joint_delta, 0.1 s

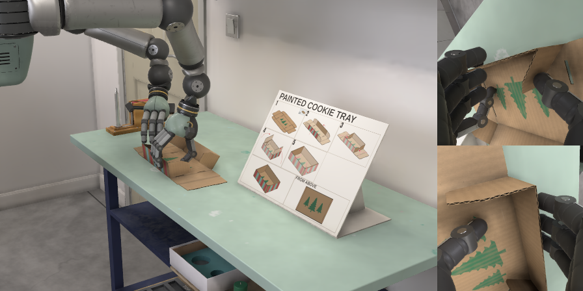R joints 90 6 -126 72 -61 31 -15, 487 -55 30, -35 4 -93, -93 12 36, 48, tips 0 -33 144, 23 32 147, 0 32 147, -23 32 146. L joints 72 31 -95 76 -62 31 14, 486 57 56, -36 -59 -72, 37 61 -70, 48, tips 0 33 145, 23 -32 147, 0 -32 147, -23 -32 147. Torso joints 724. Base. Camera -144 -1538 628, 44 84 -32, 88 -47 0

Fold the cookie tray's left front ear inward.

R491493493483502511491515t500484503i500500500m500500500r500500501 L518454466463474538440501t500500500i500500500m500500500r500500500 B500500500
